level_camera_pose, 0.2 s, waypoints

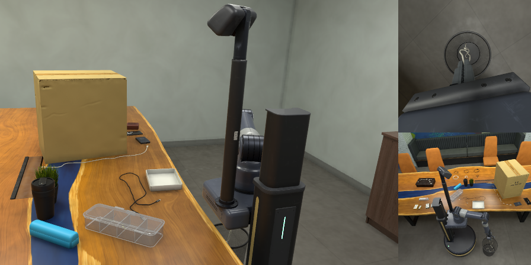R 257 980 1829, 1 95 30, 100 0 -3, 3. Camera 1491, 2 29 96, 100 -6 0
R564745707501595530600500497003

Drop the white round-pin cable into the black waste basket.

R564745707501595530600500497000
